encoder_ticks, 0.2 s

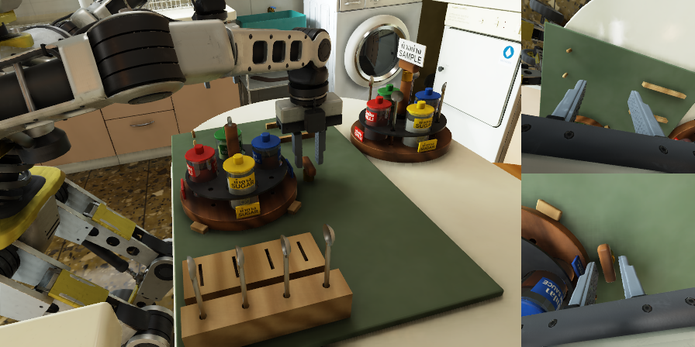R joints 103 7 -114 57 -66 79 -54, 557 -51 59, 0 0 -100, 99 16 0, 30. L joints 127 50 -114 114 -67 86 -16, 385 203 154, 0 0 -100, 97 26 0, 59. Torso joints 263. Base. Camera 464 -627 400, -1 85 -53, 100 -5 -8
3219,2124,748,2694,1292,2944,1433,30,3496,2615,749,3347,1288,3027,1861,59,263,0,0,2048

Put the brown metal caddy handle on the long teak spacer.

3206,2126,742,2698,1285,2928,1447,30,3496,2615,749,3347,1288,3027,1861,59,263,0,0,2048
